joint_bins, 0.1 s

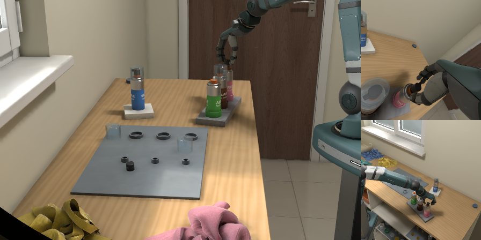R joints 77 5 110 28 9, 193 -504 973, 10 0 -100, 9 -100 1, 40, tips 15 20 125, 24 74 126, 7 74 125. Torso joints 473. Base. Camera 1145 991 1411, -42 -83 -35, -89 46 -1

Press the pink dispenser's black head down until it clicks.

127 128 125 132 120 105 128 128 128 128 128 128 128 128 128 128 128 128 128
